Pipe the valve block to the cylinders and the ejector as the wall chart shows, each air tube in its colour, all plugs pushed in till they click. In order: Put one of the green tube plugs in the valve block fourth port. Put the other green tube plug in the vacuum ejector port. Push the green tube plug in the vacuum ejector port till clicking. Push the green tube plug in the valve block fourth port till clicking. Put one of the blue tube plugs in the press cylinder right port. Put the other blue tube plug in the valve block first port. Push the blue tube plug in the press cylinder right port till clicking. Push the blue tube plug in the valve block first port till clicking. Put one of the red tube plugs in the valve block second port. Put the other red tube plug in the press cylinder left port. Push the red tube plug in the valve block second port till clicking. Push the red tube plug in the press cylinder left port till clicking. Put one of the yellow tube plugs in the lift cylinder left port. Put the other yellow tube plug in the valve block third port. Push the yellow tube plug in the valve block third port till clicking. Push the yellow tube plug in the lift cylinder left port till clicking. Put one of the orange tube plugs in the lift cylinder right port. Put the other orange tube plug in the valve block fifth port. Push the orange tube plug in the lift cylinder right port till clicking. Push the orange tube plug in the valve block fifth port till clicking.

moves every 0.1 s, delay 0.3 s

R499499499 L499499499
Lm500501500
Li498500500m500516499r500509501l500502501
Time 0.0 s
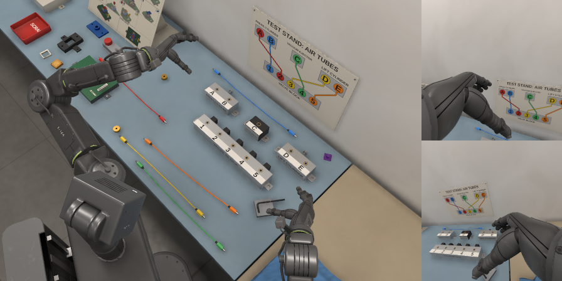C559 R546741346456562565583499556080t513490603i518589604m503590605r489590602l476588586e537759243 L485710444580560508484535408081t513510603i518411604m503411605r489410602l476412586e381732424

Li496500500m500537488r500536496l502520506
Li496500500m501547468r502554473l505545497
Li497500500m502536463r502545457l506552473
Lm501516473r502521462l504533460
Lm501504488l502511468
Lm500501494r500500494l500500488
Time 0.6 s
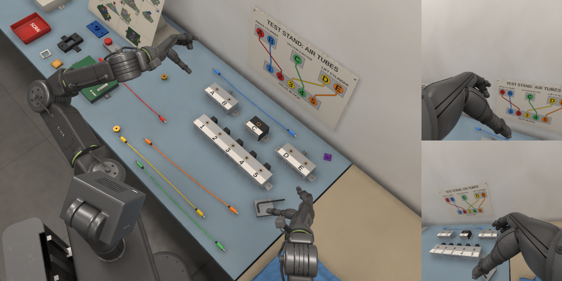C559 R546741346456562565583499556080t513490603i518589604m503590605r489590602l476588586e537758243 L485710445580560508484535408069t513510603i514411604m504447593r489446597l478434591e381732424

Lm500500496l501500498
Rm500499500 Lm500500497r500500498l500500498
Ri498500500m500484499r500491501l500498501
Ri496500500m500463488r500464495l502480506 Lr500500498
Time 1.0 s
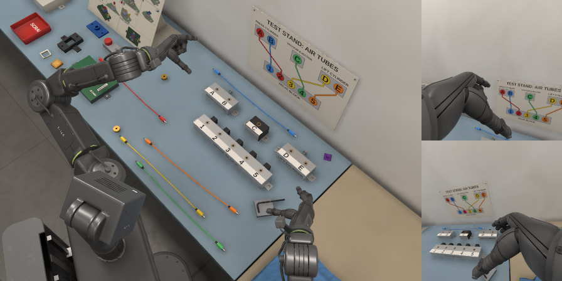C559 R546741346456562565583499556080t513490603i518589604m503590605r489590602l476588586e537758243 L485710445580560508484535408061t513511603i513411604m505463565r491467559l482468552e381732424

Ri496500500m501453468r502446473l505455497
Ri497500500m502464463r502456456l506448473
Rm501484473l504467460 Lr500499499
Rm501496488l502489468
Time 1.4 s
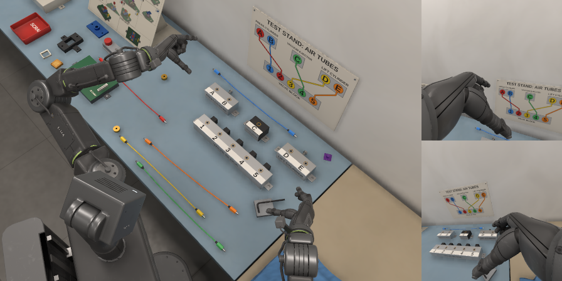C559 R546741346456562565583499556078t513490603i516589604m503572603r489577603l477583588e537758243 L485710445580560508484535408061t513511603i513411604m505463562r491467557l482468551e381732424

Rm500499494l500500487
Rm500500496r500500498l500500496
Rr500500498e499492493
Re498479486
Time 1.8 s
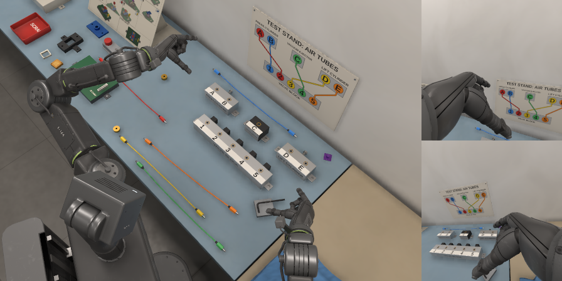C559 R546741346456562565583499556061t513489603i513589604m505537567r491533560l482532554e537758243 L485710445580560508484535408061t513511603i513411604m505463562r491467556l482468550e381732424

Rr500500498l500501499e497468481
Re496461479
Re494460481 Le502503502
Rr500501499e492459482
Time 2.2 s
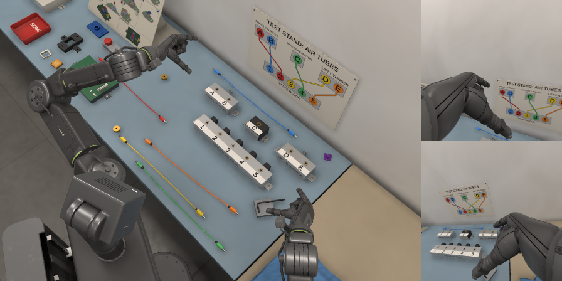C559 R546741347456562565583499556061t513489603i513589604m505537563r491533558l482532551e537756242 L485710445580560508484535408061t513511603i513411604m505463562r491466556l482468550e381731423

Re492462487
Re493469491
hold
R500500498
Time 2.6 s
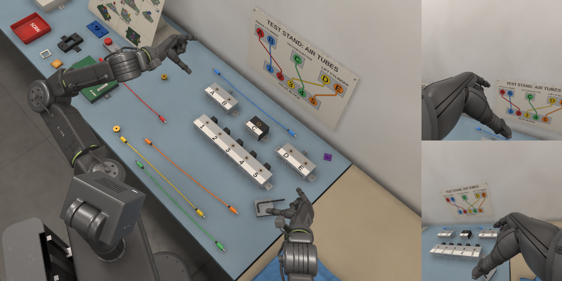C559 R546741347456562565583499556061t513489603i513589604m505537563r491533556l482533550e536743235 L485710445580560508484535408061t513511603i513411604m505463562r491466556l482468550e381732424

hold
hold
hold
R509502498496502496500t500502501i500498501
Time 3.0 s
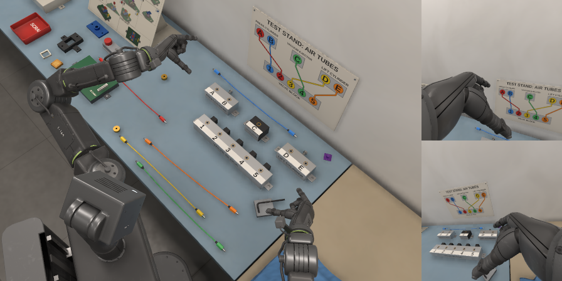C559 R546741346456562565583499556061t513489603i513589604m505537563r491534556l482533550e534736233 L485710444580560508484535408061t513511603i513411604m505463562r491466556l482468550e381732424

R519505498493504492500t500507501i500493501
R528507498489507488500t500510498i500489496
R534509498487508485500t500512494i500488492
R536510498485509484500i500491489
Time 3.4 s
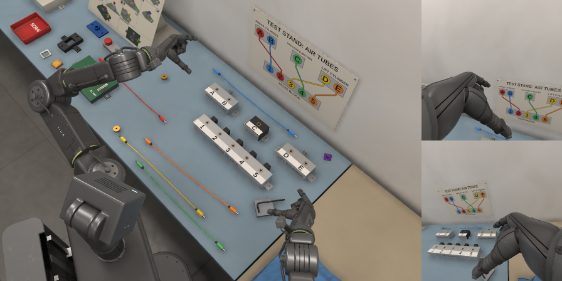C559 R548742346458564564583499555059t513490603i513588604m505537563r491534556l482533550e534735233 L485710444580560508484535408061t513511603i513411604m505463562r491466556l482468550e381732424

R538511497484509483500i500491489
R538510497484509483500i500490493
R538511497484509483500t499496490i501490496e503486517
R538511498485509483500t499500488i501494499
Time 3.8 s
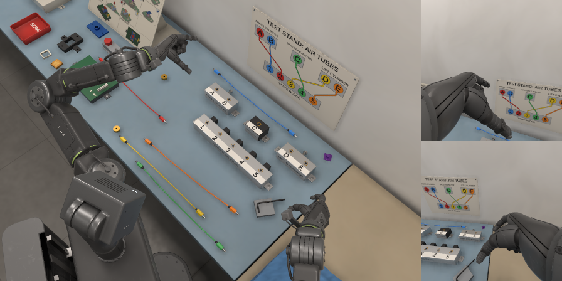C559 R559745346474578557587493549033t517509604i513572597m505537563r491534556l482533550e535733237 L485710444580560508484535408061t513511603i513411604m505463562r491466556l482468550e381732424

R538511498485509483500t500508491i501495500
R538511498485509483500t500511494i500496500
R538511498484509482500t501510497
R538512498484509482500t500505499
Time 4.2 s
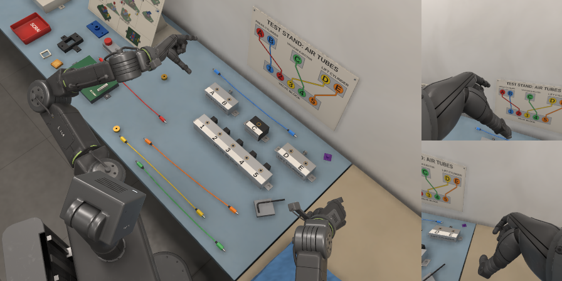C559 R573750345495590544589484542030t513507595i514561591m505537563r491534556l482533550e536729242 L485710445580560508484535408061t513511603i513411604m505463562r491466556l482468550e381732424

R537512498485509483500
R535511498486509484500t500501500
R530510498488507486500t501503500
R520506498492505490500t500501499i500497499m500500499r500500499
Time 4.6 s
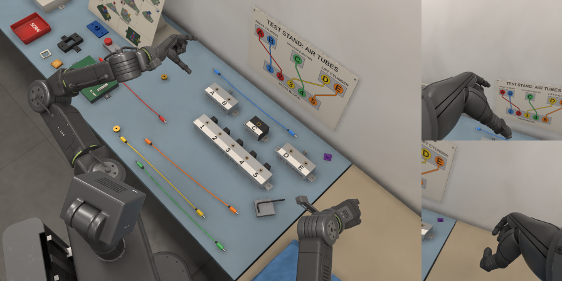C559 R586754344516595527589474537017t513518591i514558591m505537563r491534556l482533550e538727249 L485710445580560508484535408061t513511603i513411604m505463562r491466556l482468550e381732424

R510503499t500501500i500500501m501500500
Rt500501500i500498500
Ri500501500
hold
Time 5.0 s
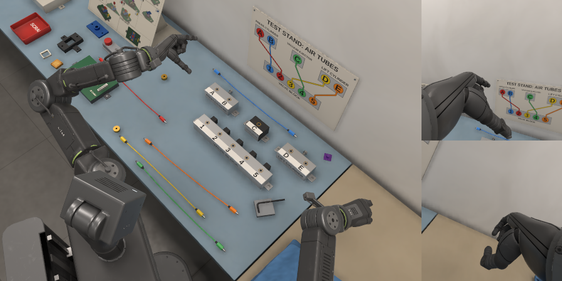C559 R596757344531594513588467534015t514519590i514557591m505537562r491534555l482533550e539726256 L485711445580560508484535408061t513511603i513411604m505463562r491466556l482468550e381732424

Rm499500500r500500501
hold
hold
R499499497
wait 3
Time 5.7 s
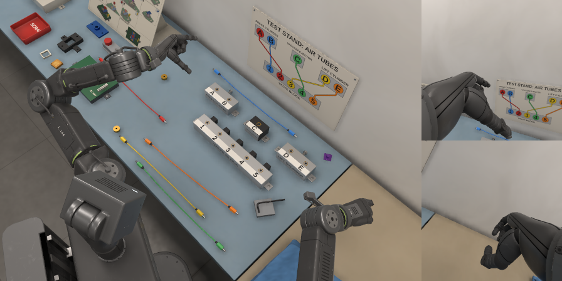C559 R596757344532594513588466534014t514521590i514558591m505537562r491534556l482533550e539726257 L485710445580560508484535408061t513511603i513411604m505463562r491466556l482468550e381732424

hold
L500500499
L505504501499502500500
L514511505497504501500e513509511
L526520509495507502500e524516519
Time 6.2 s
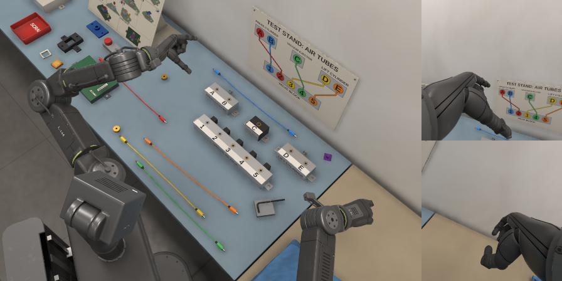C559 R596757343532594513588466534014t514521590i514558591m505537562r491534556l482533550e539726257 L485710445580560508484535408061t513511603i513411604m505463562r491466556l482468550e381732424

L542530511494511503500e538523527
L559540507494515505500e553526532
R500500499 L577548498496519508500
L592553484500522512500e579519528
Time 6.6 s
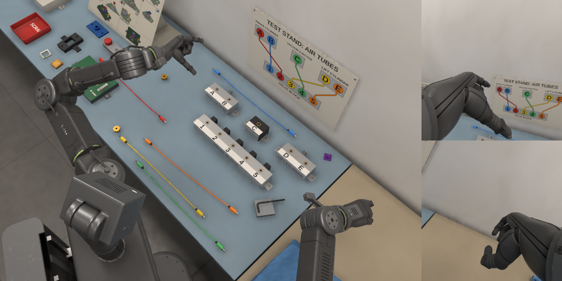C559 R596757343532594513588466534014t514521590i514558591m505537562r491534556l482533550e539726257 L490715447579561502478531407061t513511603i513411604m505463562r491466556l482468550e384734426

Re500500501 L602556468506525515500e590509523
L605556454513526517500e595499514
L601552443520526518500e595486504
R499499498500500500500 L591546440526525519500e592476494
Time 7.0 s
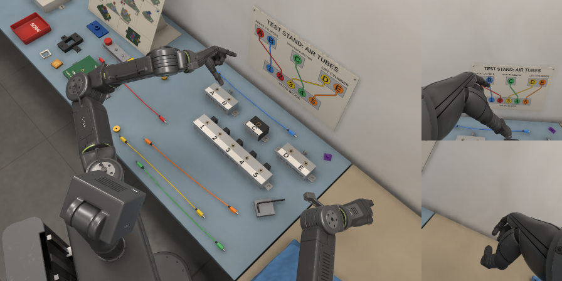C559 R596757343532594513588466534014t514521590i514558591m505537562r491534556l482533550e539726257 L515731446571568483456524413061t513511603i513411604m505463562r491466556l482468550e403742436

L578539443531523518500e584468485
L563531452533519516500e572465479
L549523463532516513500e559465476
L536515474528512510500e546468476
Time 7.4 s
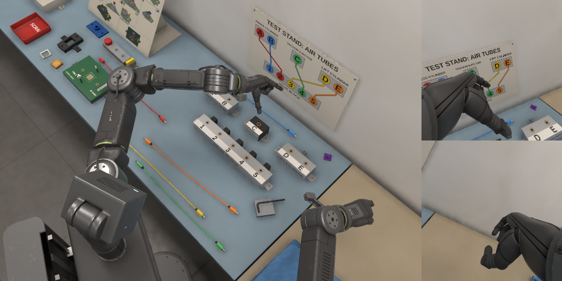C559 R596757343532594513588466534014t514521590i514558591m505537562r491534556l482533550e539726256 L547749429549585481428527435061t513511603i513411604m505463562r491466556l482468550e433740440

L524508484523508507500e533475480
L514503491515505504500e521484486
Le512492492
hold
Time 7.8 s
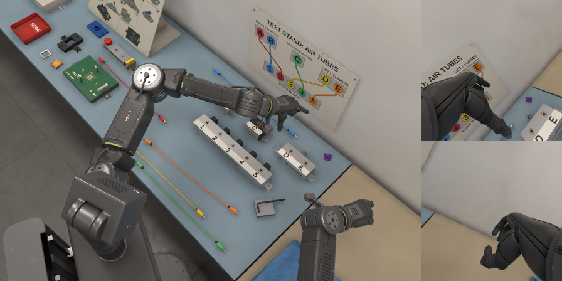C559 R596757343532594513588466534014t514521590i514558591m505537562r491534556l482533550e539726256 L563757418534594504414533460061t513511603i513411604m505463562r491466556l482468550e454729433

hold
hold
hold
hold
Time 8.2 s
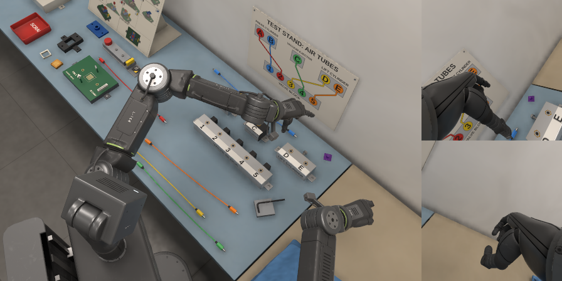C559 R596757343532594513588466534014t514521590i514558591m505537562r491534556l482533550e539726256 L565757417532594512412534466061t513511603i513411604m505463562r491466556l482468550e459724430

hold
L498499499
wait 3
B499500501
L499499499 B494498504
B485495509
B475491515
B465488521
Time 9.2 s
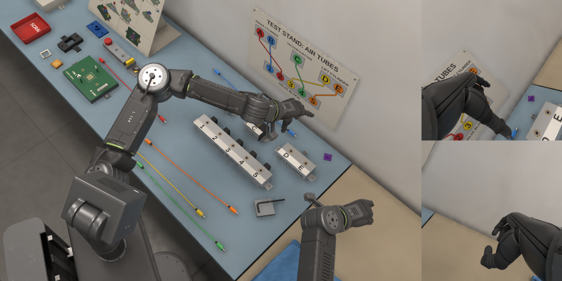C559 R596757343532594513588466534014t514521590i514558591m505537562r491534556l482533550e539726257 L565757418532594512412534465061t513511603i513411604m505463562r491466556l482468550e459724430

B457485526
B451483530
B446481534
B441479536
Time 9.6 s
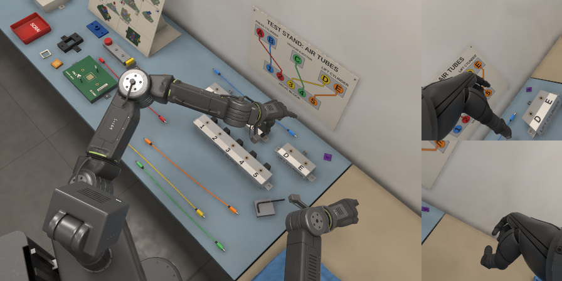C559 R584757344531594514586466539014t514521590i514558591m505537562r491534556l482533550e533726254 L549757416531594514414534461061t513511603i513411604m505463562r491466556l482468550e445724424

R499499499 B438478538
B437477539
B437477539
B438478538
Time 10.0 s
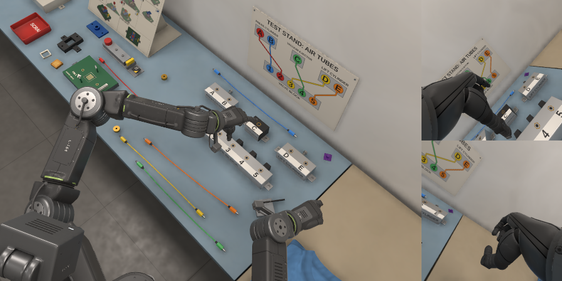C559 R560757342530594517581466547014t514521590i514558591m505537562r491534556l482533550e519726248 L518757411529594517419534452061t513511603i513411604m505463562r491466556l482468550e415724409

B441479537
B446481534
B452483530
B459485525
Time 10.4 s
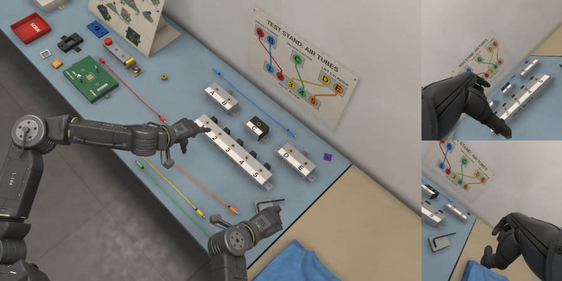C559 R534757338527594521575466557014t514521590i514558591m505537562r491534556l482533550e504726240 L483757400527594520425534443061t513511603i513411604m505463562r491466556l482468550e382724386

B466488521
B475492516
B484495510
hold
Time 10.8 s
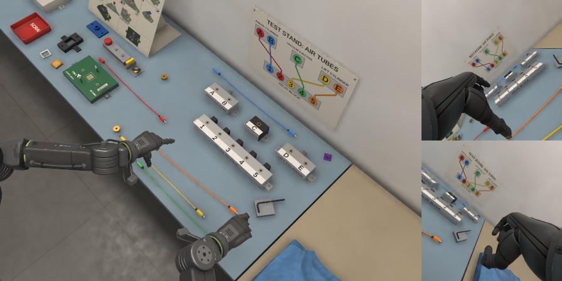C559 R515757332526594523570466563014t514521590i514558591m505537562r491534556l482533550e493726232 L459757390525594523430534437061t513511603i513411604m505463562r491466556l482468550e358725366

hold
hold
hold
hold
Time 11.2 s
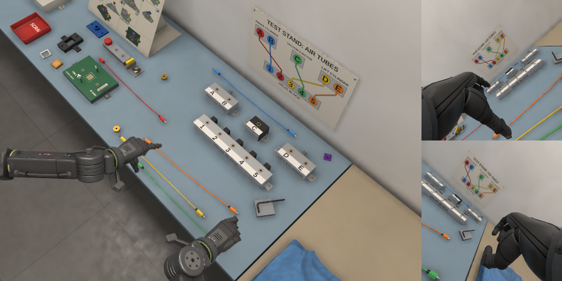C559 R509757330525594524568466565014t514521590i514558591m505537562r491534556l482533550e489726229 L452757387525594523432534435061t513511603i513411604m505463562r491466556l482468550e350725359

R496508498495500498500 L494508502502499505500t500497501i500502501
R496521501490500497500 L491520508503497510500t500492501i500508501
R495533504485501496500 L488533514504496515500t500490498i500511497
R494539505482501495500 L485539516505495519500t500489492i500512491
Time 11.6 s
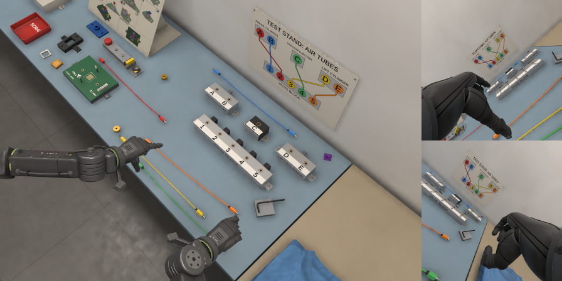C559 R510757331525594524568466565014t514521590i514558591m505537562r491534556l482533550e489726229 L453757388525594523432534435061t513511603i513411604m505463562r491466556l482468550e350724359

R492542504480501494500 L483541517505494521500t500489487i500508488
R492544503479501494500 L482543517506494522500t500490488i500508488e520506499
R491545503478501494500e484504537 L482544518506494521500t500488493i500510494e522505497
R492545503478501494500e481504539 L482544518506494521500t501489497i501511497e524507497
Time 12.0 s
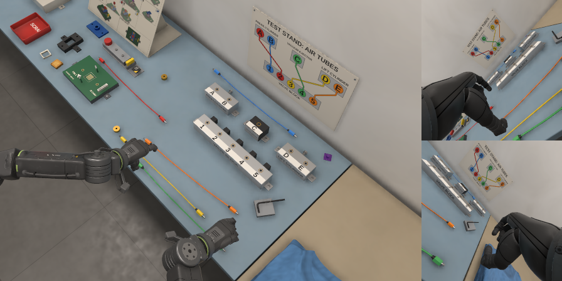C559 R508767332529595508567474569014t514521590i514558591m505537562r491534556l482533550e488727235 L448768392507596528430525433040t513498600i513426600m505463562r491466556l482468550e352726359

R492544503479501494500 L482544518506494521500t501491499i501505499e525512498
R492542504480500494500 L482543518506494521500t501497500i501505500e527516498
R493539503481500494500 L484539515506495520500i500504500e526516497
R494534502484500495500 L487534513505496517500t500501500e524514496
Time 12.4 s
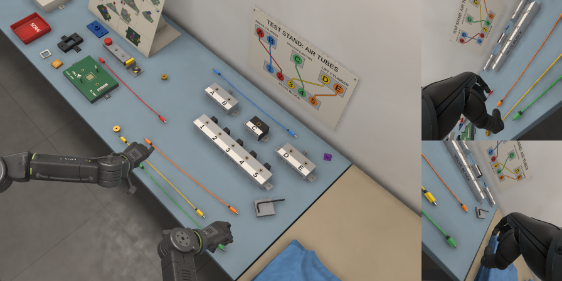C559 R506782332536592484567487573014t514521590i514558591m505537562r491534556l482533550e483729246 L442782399483593533430512430021t513484591i514437592m505463562r491466556l482468550e358728359

R495523501489501497500 L491522508503497511500t500499500e517511497
L495510503502498506500t499500500i500501500
R498503499498500499500 Lt500496499i501504499m500500499r500500499l500499499
Lt500499500i500501500m501500500
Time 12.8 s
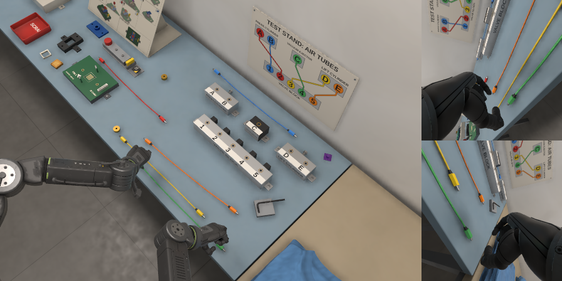C559 R504795333541584466566498575014t514521590i514558591m505537562r491534556l482533550e477734257 L436795404462585537433501426017t514482591i514442591m505463562r491466556l482468550e365732358

L500499499t500496499i500503499m500500499
Lt500499500i499498500m500500501
R501506501500501500500t500497500i500503500 L499505500500502500500i500500501
R503516503500504500500 L498516501500504500500t501500501i500499501r500500501l501500501
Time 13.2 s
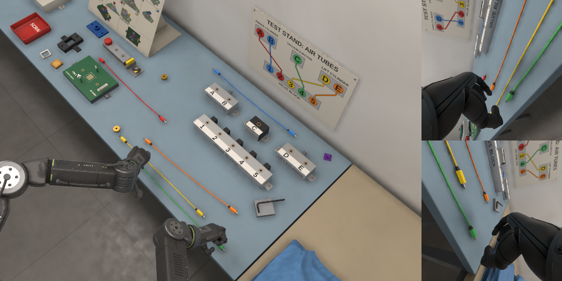C559 R504797333542583463567500575014t514521590i514558591m505537562r491534556l482533550e475736259 L435797405458583537434500425014t514480590i514444591m506463562r492466555l482467549e367733358

R503525506500505500500t500498500 L498524501500505500500
R503528506500505500500 L498526501500506500500t500499500
R502525505501504500500 L499523501
R502518503501503500500 L499517500500503499500
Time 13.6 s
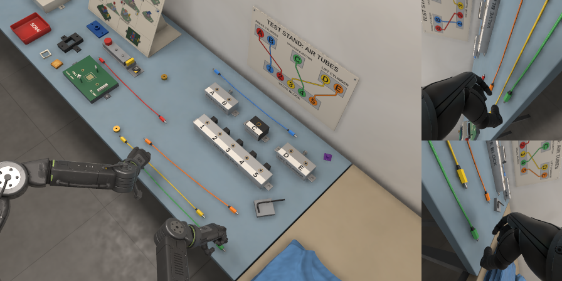C559 R504800334541583462568500573018t514518590i514560591m505537562r491534556l482533550e474737260 L435799405459583538432500427013t514479591i514443592m505463563r492466555l482467550e367734358

R501514501 L499513499500502499500
R501511500 L499511499
R500511499 L499510499
R500510499 L499510499
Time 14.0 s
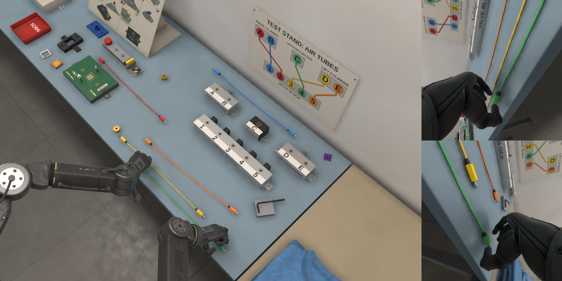C559 R505807336539583460572500570018t514518590i514561591m505537562r491534556l482533550e471744264 L435807406461583540428500430012t514478591i514443592m505463563r492466556l482467550e367739359

R500509498 L500508498
hold
Ri500500501
Rt501499501i500499501
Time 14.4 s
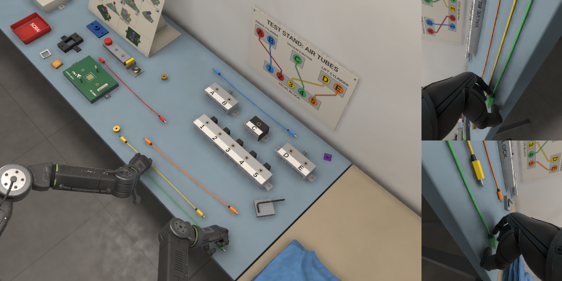C559 R505811336539583460572499570018t513518590i514561591m505537562r491534556l482533550e470747266 L434810406462583540428500431012t514478590i514443592m505463563r492466556l482467550e367741359

Lt501501500
Ri500499502
R500505499t502502501i500498501 Lt501499500i500502500
R499502499t501501501i500499501 L501501501t501498500m500500499r500500499l500500499
R499499498t501504500i500496500m500500498r500500498l501500499 L501499502t501494498i501506498m500500497r500500497l500500498
R499499498t501507498i501493498m500500497l501500498 L500499502500500501500t501492497i501508497
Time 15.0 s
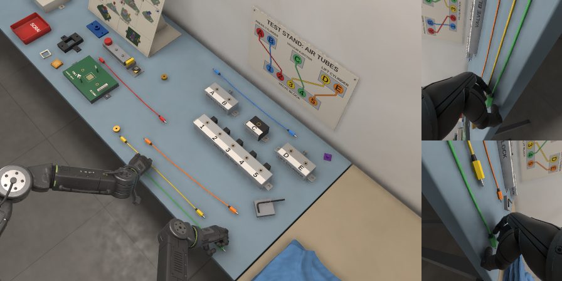C559 R505811336539583461572499570018t513519590i514561591m505537562r491534556l482533550e469747266 L434811406462583541428501431012t514478590i514443591m505463563r492466556l482467550e367741359

R499500498t501508498i501492498r500500497 L500500501t501493498m500500497l500500498
Rt501507498i501493498m501500497l501500498 Lt501495499i501505499m500500497r500500498l501500498
Rt501505499r500500498l500500498 Lt500501501i500500501r500500498
Rt501504500i501496500m500500497r500500498l500500498 Lt500502502i500498502m500500497r500500498l500500498
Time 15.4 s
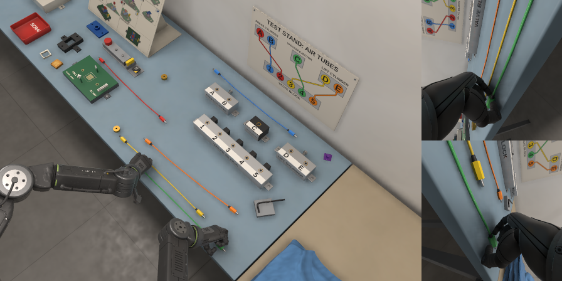C559 R505811336539583460572499570011t514523589i514557590m505537560r492534554l482533549e470747266 L435811407462583540428500431004t515472588i515448589m505463560r492466553l482467548e367741359

Rt500493503i499503503m500500504r500500503l500500503 Lt500502501r500500498
Rt500496501i500500501m500500504r500500503l500500503 L499500499t500500501i500500501r500499498
Rt500500499i500497499m500500501r500501500l500500501 Lt500499500i500501500l500499499
Rt501507498i501492498m500500497r500500497l500500498 Lt500498499i500503499m500499498r500499498l500499498
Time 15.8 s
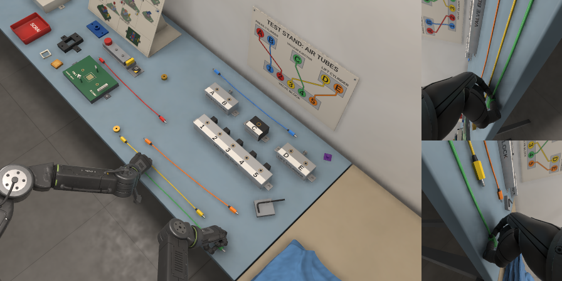C559 R505811336539583460572500570003t515529588i515552589m505537557r492533552l482533547e470747265 L435811407461583540428500431004t515472589i515448590m505463557r492466551l482467546e367741359

Rt501504499i501495499m500500497 Lt500497499
Rt500501501i500498501m500500497r500500498l501500498 Lt501496498i501504498r500499498
Rt500501500m500500497r500500498l501501498 Lt501496498m500500499l500499499
Rt500502500i500498500r500500498 Lt501496498m500500499
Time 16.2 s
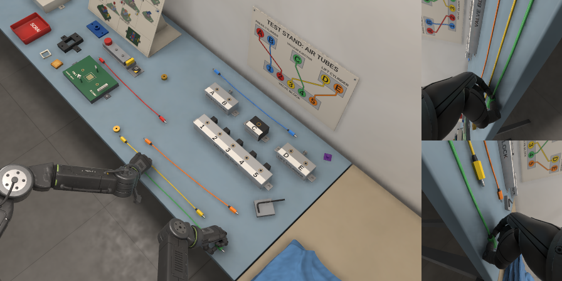C559 R505811336539583460572500570003t515528589i515550590m505537558r492534552l482533548e470747265 L435811407461583540428500431004t514472589i515448590m505463555r492465549l482466544e367741359

Rt501504499i501497499m500500498r500500498l500500498 Lt500497499i500503499r500499499
Rt501504498i501496498m500500498r500501498l500500498 Lt500496499i500504499
Rt501505498i501495498m500501498 Lt500498500i500503500
R500497498502500502500t501506497i501494497 L501495498497500498500t500499501i500502501
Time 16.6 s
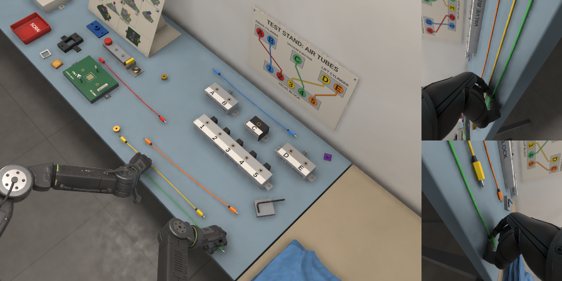C559 R505811336539583460572500570003t514527590i515550591m506537555r492534550l482534545e470746265 L434811407461583540428500431003t515471588i516449589m505462553r492465548l482465543e367741359

R501489497507500507500m500501499r500501499l500501499 L502488496493500493500t500498500i500502500e493493502
R502481496512500511500t501507497i501493497 L503480495488500488500e484488503
R502474495516500515500 L504473493485500485500t501496499i501503499m500500501r500500501
R502472494517500516500t501508497r499501499 L505471491483500483500l501501501
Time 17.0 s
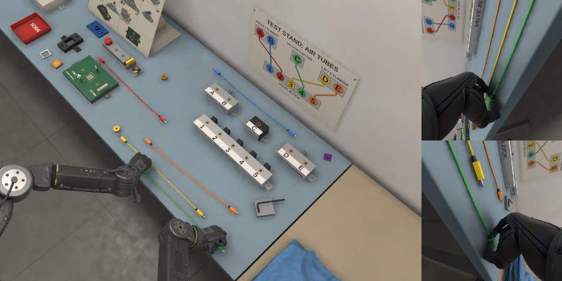C559 R505810336538584461572500570003t515528589i516550590m506538553r492534548l482534544e470746265 L435810407462584539428500431004t514472590i515449591m505462553r492464547l481465543e367741359

R502471494518500517500 L507471490482500483500
R502473495518500517500 L508473489482500483500i500503499
R503474494519500518500 L509474488482500482500
R503476494518500518500 L510475486482500482500
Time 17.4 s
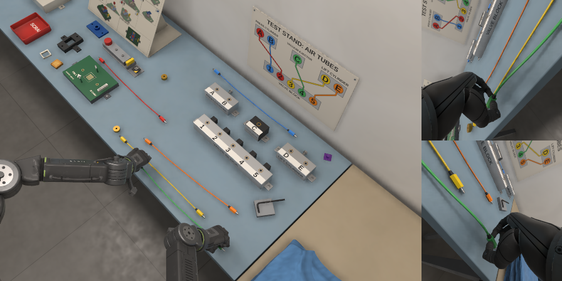C559 R505803335524594476572500570003t515528590i515549590m506538553r491536547l482535543e477741257 L437803404477594524428500431003t515471590i516449591m505462554r492464548l482465544e361737360

R503477493518500518500 L511476485481500482500t500496498i500504498
R503478493518500518500 L513477484481501482500i501503499
R503479493519500517500 L514479482481501482500i501504498
R503481493519500517500 L516481481482500482500i501504499
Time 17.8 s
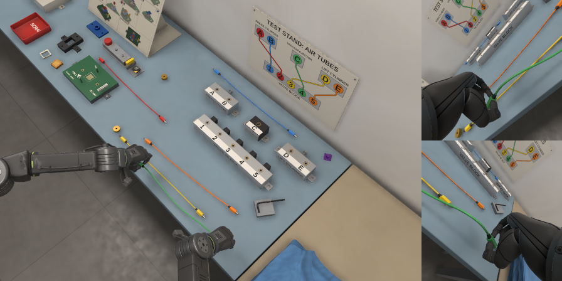C559 R505795335504600496572500570003t515528590i515549591m506538553r491536547l482535543e485738246 L441795400496600504428500431003t515471590i515449591m505462554r492464548l482466544e354737361

R503482493518500517500 L517481479482500483500t501495498e498505501
R503483492518500518500 L518483478482500483500t500496499m500500499r499500499l500499499e499507501
R503484492518500518500 L519484477481500482500t501497499i500503499m500501500e500509501
R504485492519500517500 L520485475481500482500t501496498i500504498
